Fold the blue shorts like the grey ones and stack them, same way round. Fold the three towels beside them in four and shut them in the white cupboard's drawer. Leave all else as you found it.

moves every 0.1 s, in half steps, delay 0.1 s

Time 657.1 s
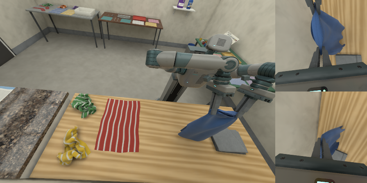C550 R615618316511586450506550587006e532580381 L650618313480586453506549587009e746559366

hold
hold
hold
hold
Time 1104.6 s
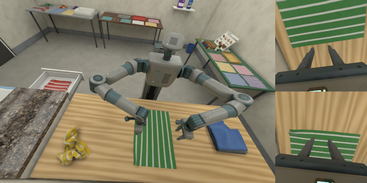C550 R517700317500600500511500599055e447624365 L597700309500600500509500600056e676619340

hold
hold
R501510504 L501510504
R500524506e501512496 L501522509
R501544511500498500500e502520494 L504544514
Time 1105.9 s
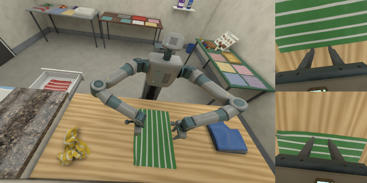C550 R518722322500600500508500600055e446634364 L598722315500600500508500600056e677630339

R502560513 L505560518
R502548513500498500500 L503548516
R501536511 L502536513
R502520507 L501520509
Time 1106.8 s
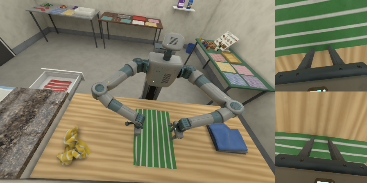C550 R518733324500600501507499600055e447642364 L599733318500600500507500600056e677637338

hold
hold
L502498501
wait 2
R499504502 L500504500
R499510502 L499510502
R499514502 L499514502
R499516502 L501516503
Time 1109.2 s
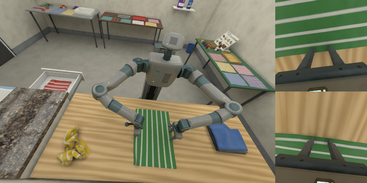C550 R518737324501600500506500600055e447644364 L599737318500600500507500600056e676639338

R499508502
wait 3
L501506503500500500503
L501506503502500501500
R501506503
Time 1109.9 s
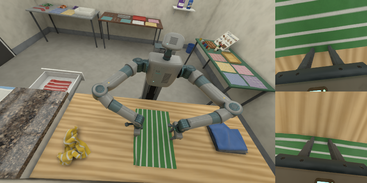C550 R518737324501600500506500600055e447644364 L599737318500600500507500600056e676639338

L502506501503500499497
hold
hold
R499508502 L501506503
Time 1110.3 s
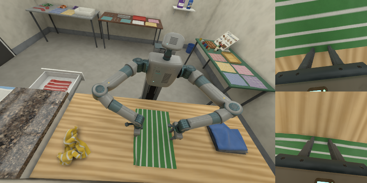C550 R518737324500600500506500600055e447644364 L599737318500600500507500600053e676639338

hold
hold
L501506503502500501503
hold
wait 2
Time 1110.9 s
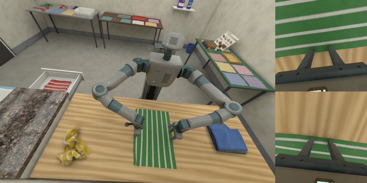C550 R518737324500600500506500600055e447644364 L599737318500600500507500600055e676639338

hold
R501506503502500501492 L501506503500500500490
L501508503500500500490
R499508502
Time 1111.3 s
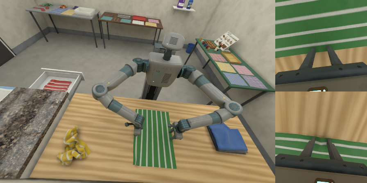C550 R518737324500600500506500600047e447644364 L599737318499600500507500600046e676639338

R499508502500500500500 L501506503503500499503
R501508503500500500495 L501506503503500499497
R499506502500502500500
R501506503500502500494 L501506503502500501493
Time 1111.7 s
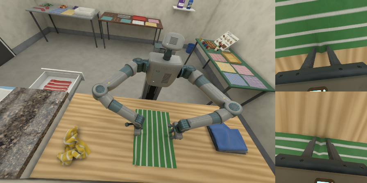C550 R518737324500600500507500600042e447644364 L599737318500600500507500600043e676639338

hold
R501508503500500500495 L501506504500500500495
hold
R499506502500500500494 L503506505501500498494
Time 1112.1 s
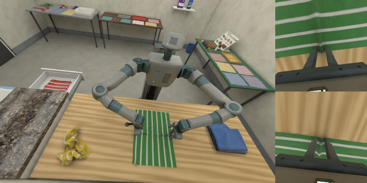C550 R518737324500600500507500600032e447644364 L599737318500600500507500600031e676639338

hold
R499508502500500500494 L501506503502500501495
hold
R499508502500500500495 L501508503502500501494
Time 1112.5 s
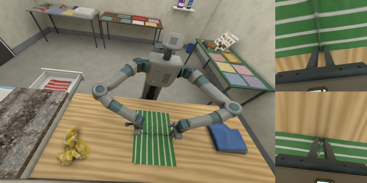C550 R518737324500600500507500600020e447644364 L599737318500600500507500600021e676639338

R499506502
R499506502502500501494 L501506503501500498495
R499508502
R499508502500500500496 L503506503500500500496
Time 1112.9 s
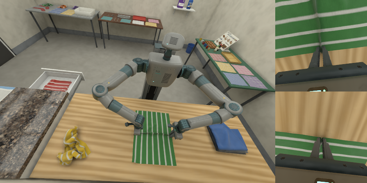C550 R518737324500600500507500600011e447644364 L599737318500600500507500600011e676640338

R499508502500500500500
R501506504500500500495 L503506503502500501495
hold
R499508504
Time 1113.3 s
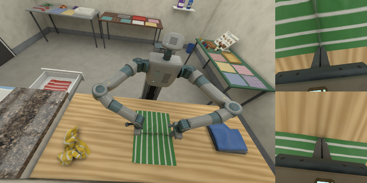C550 R518737324500600500507500600002e447644364 L599737318499600500507500600003e677640338

hold
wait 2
R499492504 L501492503
R499472504 L501474503
R499446502 L501448503499500497500
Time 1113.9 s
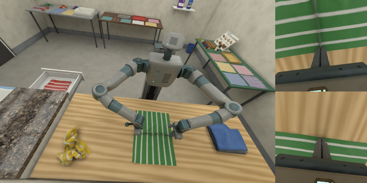C550 R518737324500600500507500600002e447644364 L599737318500600501507499600003e677640338

R501422503 L501426503
R501410503 L501412503
R501408504 L501408503e504446508
R500406500e498448506 L500406500
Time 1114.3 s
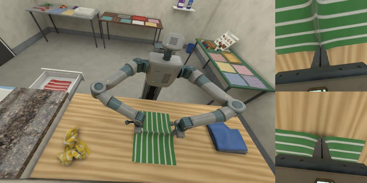C550 R518728324500600500507500600002e446639365 L599728318500600500507500600003e678634338

R500406500e503446503 L500406500
R501406498 L500406500
R500406500 L500406500
R501408498 L500408500
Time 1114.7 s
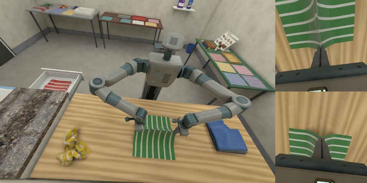C550 R518711323500600500507500600002e445631366 L599711318500600500507500600003e678625340

R499410497 L499408497
R501412496 L499410496
R500412494 L500414494498500499500
R499412483496500501500e511454504 L499412483496500501500e494454511
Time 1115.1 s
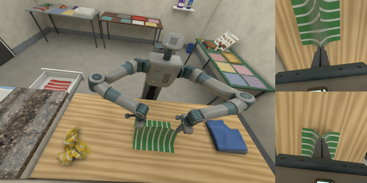C550 R518697323500600500507500600002e445624367 L599697317500600500507500600003e679618342

R499410470493500502500 L499412472492500499500
R498414455491500501500 L496412454489500501500
R498420442489500501500 L496420442489500501500
R495438431487500500500 L495438431489500501500
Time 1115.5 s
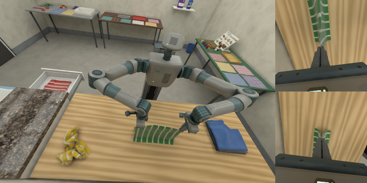C550 R517683317500600497507503600002e447616368 L599683312500600496507504600003e678611344

R495458425487500500500 L494458427487500500500
R495476418487500502500 L495476418487500500500e474496489
R494488410485500501500 L496488410485500501500e471502486
R494494401485500501500 L494496401485500501500e468508483
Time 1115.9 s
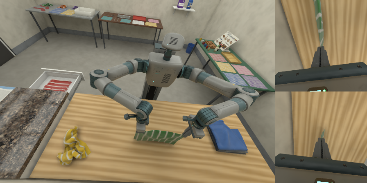C550 R517677305500600491507509599002e450614366 L598677300500600491507509599003e675608343

R494498395485500501500 L494498395485500501500e461514479
R492498394485500501500 L492500394485500501500e459516478
R494500397485500501500 L494498397485500501500e460514481
R494500410485500501500 L494498408483500501500
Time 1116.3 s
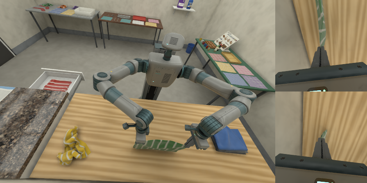C550 R515677289499599484507516598002e456614362 L597677283499599484507516598003e670609341

R496502423485500501500 L496502421483500501500
R496522442485500501500 L496522440485500501500
R497546457485500501500 L499546458487500500500
R499562479487500500500 L500562479487500500500
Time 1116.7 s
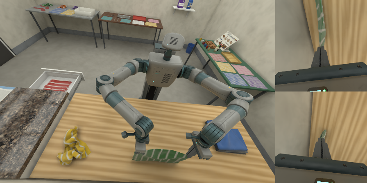C550 R515679276498597477507523597002e461616358 L596678271499597476507524597003e665611338

R500564500489500501500 L500564500489500501500
R502558526489500501500 L502558526489500501500e525524502
R505550550489500501500 L503550549491500501500e532518506
R505540569492500499500e458512526 L504540571491500501500e540506513
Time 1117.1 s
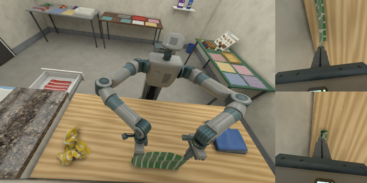C550 R515689276498596471507529595002e458621358 L596688270499596471507529595003e667616338

R506530580494500500500 L506530580493500502500
R505520575496500499500 L505518575
R504510564496500499500 L507512563496500501500
R503506543498500499500 L505506542
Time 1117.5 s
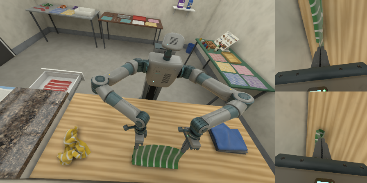C550 R515694287498594467507533594002e451623363 L597693282498594467506533594003e674616340

L503502524
hold
hold
hold
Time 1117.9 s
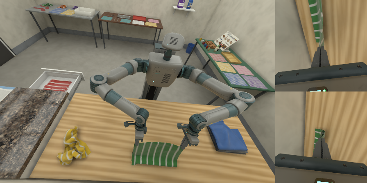C550 R516694291498594467507534594002e449623364 L597694286498594466506534594003e676616341

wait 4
R501504511 L501504511
R501510523 L501512521
R502522540 L504522539
R504530554 L504532552
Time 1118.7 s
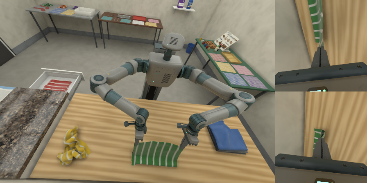C550 R516695292498594467507534594002e448623365 L597695287498594466506534594003e676616341

R505536563 L505538561
R504540564 L504540564
R504542564 L506542565e512516502
R504542564499500502500 L504542564502502501500
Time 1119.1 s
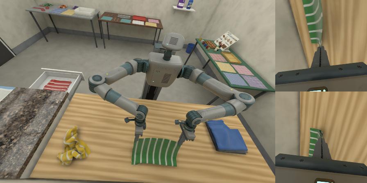C550 R516700301498594466507534594002e445626367 L598700295498594465506535594002e679619342

R504542564e487516508 L504542564
R504542564 L504542564
R505542563 L506544565
R505544563 L507544563
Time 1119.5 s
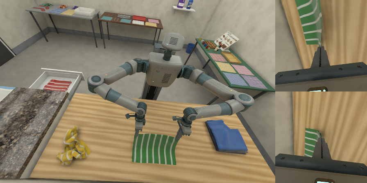C550 R517707311497594466506534594002e443628369 L598707305497594466507534594002e681621342

R505546563 L505546561
R503546562498500499500 L505546561498500499500
R504546560 L504546560
R504546560 L504546560e496530492
